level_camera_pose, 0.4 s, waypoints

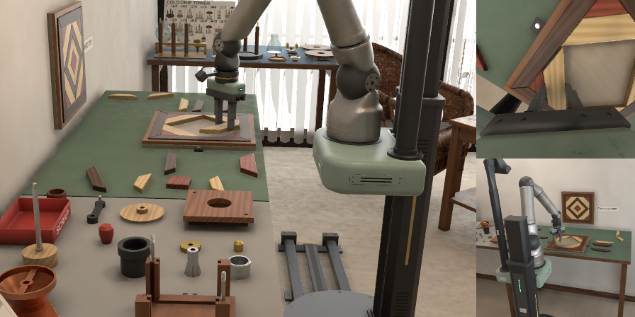R -23 517 1787, -1 100 0, -71 -1 71, 38. Base. Camera 569, 1 33 94, 100 -3 0
R494629697499600500429499571038 B500500500

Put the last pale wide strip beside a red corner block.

R494630697501600499429502571028
